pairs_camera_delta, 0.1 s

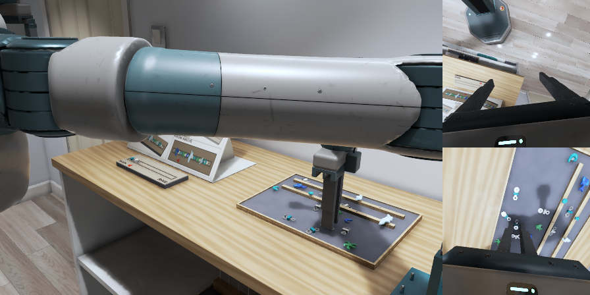R 230 152 818, 1 94 34, 57 -29 77, 19. L -553 -211 1044, 1 94 34, -94 -11 32, 128. Base. Camera 456, -1 -94 -34

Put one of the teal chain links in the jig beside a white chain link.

R: position x=+0 y=+5 z=+2 rotation rx=+0.1 ry=+0.0 rz=+0.0 | L: position x=+0 y=+0 z=+0 rotation rx=+0.0 ry=+0.0 rz=+0.0 | base forward=+0 left=+0 turn_left=+0.0
